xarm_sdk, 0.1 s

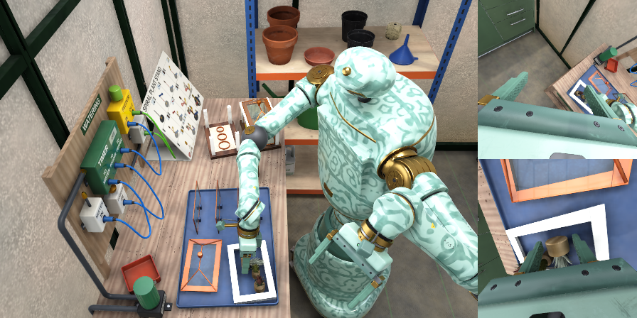R 528 139 32, 22 23 -95, -25 -93 -29, 57. L 416 432 363, 63 9 -77, 27 -96 11, 110. Base. Camera 708 756 1154, -20 -67 -71, -94 34 -5
right.set_servo_cartesian([528.3, 138.7, 31.9, -163.1, -8.4, -17.6])
right.set_gripper_position(443)
left.set_servo_cartesian([415.8, 431.9, 362.6, 172.1, -38.9, 20.7])
left.set_gripper_position(850)
base.move(0.0, 0.0, 0.0)

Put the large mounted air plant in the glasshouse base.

right.set_servo_cartesian([528.4, 138.7, 32.1, -162.9, -8.5, -17.6])
left.set_servo_cartesian([415.7, 431.8, 362.7, 172.1, -38.9, 20.7])
base.move(0.0, 0.1, 0.0)
